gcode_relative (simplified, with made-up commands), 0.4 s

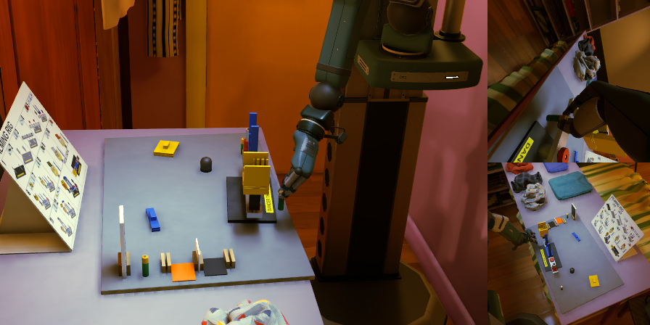R 472 -385 100, -7 -48 -87, 99 -16 0, 2, tips 16 34 124, 16 57 125, 6 44 65. Base. Camera 1824 -651 885, -88 11 -46, 11 99 4

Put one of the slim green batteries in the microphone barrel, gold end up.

G91 G1 X-79.6 Y8.6 Z44.7 A0.0 B0.1 C-5.4 S0.0
M100 (middle) 0.0 0.6 -1.4
